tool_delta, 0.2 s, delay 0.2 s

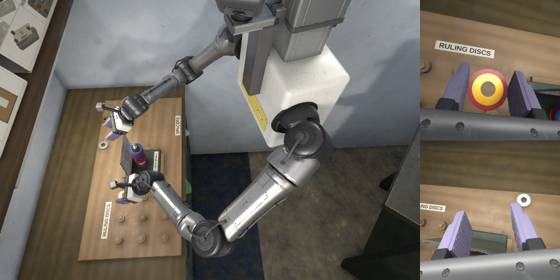R -407 974 619, -73 65 -23, -31 0 95, 53. L -347 1064 388, -76 64 -4, -5 0 100, 52. Base. Camera 2068, 0 86 51, 100 1 0

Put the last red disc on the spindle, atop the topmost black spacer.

R483555584497501503507 L531574447489500508495 B500500500
